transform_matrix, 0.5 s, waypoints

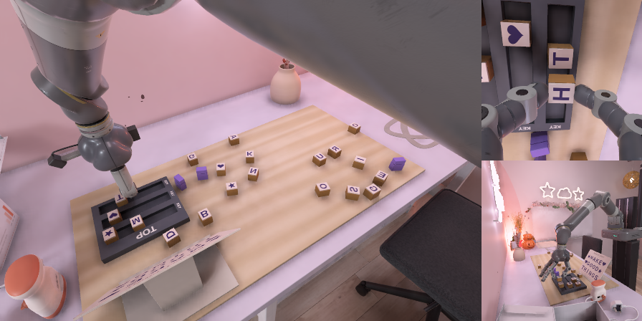R 761 185 75, 13 -2 -99, 99 -11 13, 24, tips 0 -25 176, 30 108 169, 0 22 178, -30 108 170. Base. Camera 244 214 510, 61 -44 -66, -62 -78 -5
matrix: 0.111 0.985 0.128 0.761 0.994 -0.109 -0.021 0.185 -0.007 0.130 -0.991 0.075; gripper: 0.024; thumb: 0.000 -0.025 0.176; index: 0.030 0.108 0.169; middle: 0.000 0.022 0.178; ring: -0.030 0.108 0.170
base: 0.000 0.000 0.000

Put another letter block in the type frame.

matrix: 0.112 0.986 0.127 0.759 0.994 -0.110 -0.022 0.186 -0.007 0.129 -0.992 0.057; gripper: 0.009; thumb: 0.000 -0.022 0.174; index: 0.030 0.108 0.170; middle: 0.000 0.015 0.176; ring: -0.030 0.109 0.169
base: 0.000 0.000 0.001
